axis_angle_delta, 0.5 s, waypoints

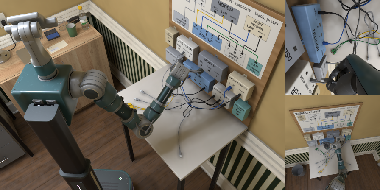R 440 -526 264, 100 4 -4, -5 4 -100, 0, tips 15 37 124, 16 58 126, 7 45 64, -10 43 56, -22 42 51. Base. Camera -626 -485 1248, 64 11 -76, 8 -99 -8

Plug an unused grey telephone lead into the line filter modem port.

position: 2.6 -2.9 -0.7; rotation: 0.87 -0.49 0.02 5.0; thumb: 0.1 0.8 -0.2; index: 0.1 -0.9 -0.3; middle: 0.0 0.0 0.0; ring: 0.0 0.1 0.0; little: 0.1 0.0 0.1
base: 0.0 0.0 0.0
